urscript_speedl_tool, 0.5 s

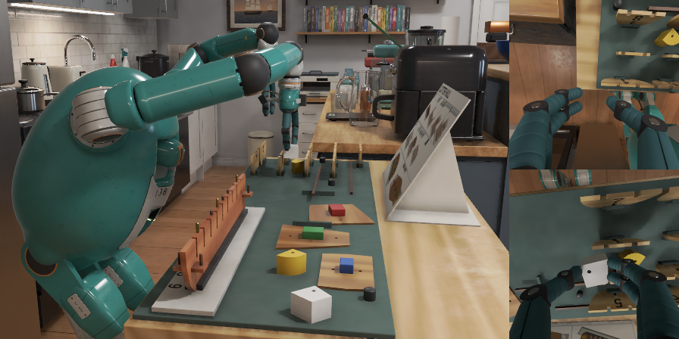R 90 275 1485, 0 100 0, 20 0 98, 34, tips 0 -26 145, 12 26 147, -12 26 147. L 39 220 1764, 0 100 -1, -16 -1 -99, 34, tips 0 26 145, 12 -25 147, -12 -25 147. Base. Camera 384, 0 23 97, 100 0 0

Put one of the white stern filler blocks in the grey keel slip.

speedl(in_tool([0.050, -0.211, -0.046, -0.01, 0.00, -0.83]), a=5) # right
rq_move(216) # right
set_thumb([0.000, 0.000, 0.000]) # right
set_index([0.000, 0.000, 0.000]) # right
set_middle([0.000, 0.000, 0.000]) # right
speedl(in_tool([0.000, 0.000, 0.000, 0.00, 0.00, 0.00]), a=5) # left
rq_move(186) # left
set_thumb([0.000, 0.000, 0.000]) # left
set_index([0.000, 0.000, 0.000]) # left
set_middle([0.000, 0.000, 0.000]) # left
set_base([0.000, 0.000, 0.000])
